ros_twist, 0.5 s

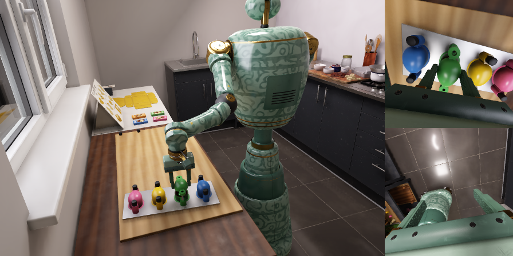R 434 -279 104, 0 0 -100, 0 -100 0, 110. L -371 553 83, -1 0 -100, 9 100 0, 51. Base. Camera -1223 703 695, 89 -22 -40, -27 -96 -6

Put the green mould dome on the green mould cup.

right_twist: {linear: {x: 0.000, y: 0.000, z: 0.000}, angular: {x: 0.00, y: 0.00, z: 0.00}}
right_gripper: {position: 0.110}
left_twist: {linear: {x: 0.000, y: 0.001, z: -0.034}, angular: {x: 0.00, y: 0.00, z: 0.00}}
left_gripper: {position: 0.047}
cmd_vel: {linear: {x: 0.000, y: 0.000}, angular: {z: 0.000}}
